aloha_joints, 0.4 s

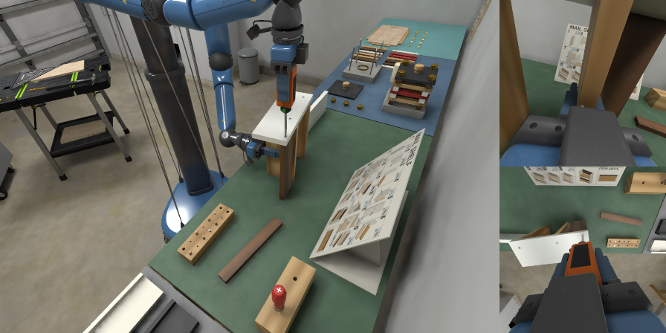R joints -46 71 33 0 -103 -1, 549 270 1224, 1 2 -100, 73 -68 -1, 46. L joints -16 -10 68 -107 -64 126, 457 309 930, 72 69 0, 69 -72 0, 22. Torso joints 831. Base. Camera 1092 -9 1557, -69 21 -70, 35 93 -7
[-0.275, -0.170, 1.182, -1.868, -1.126, 2.193, 0.24, -0.799, 1.232, 0.576, 0.008, -1.791, -0.017, 0.49, 0.831, 0.000, 0.000, 0.000]

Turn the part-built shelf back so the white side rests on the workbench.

[-0.280, -0.211, 1.301, -1.826, -1.110, 2.031, 0.00, -0.738, 1.235, 0.663, 0.001, -1.907, -0.003, 0.39, 0.831, 0.000, 0.000, 0.000]
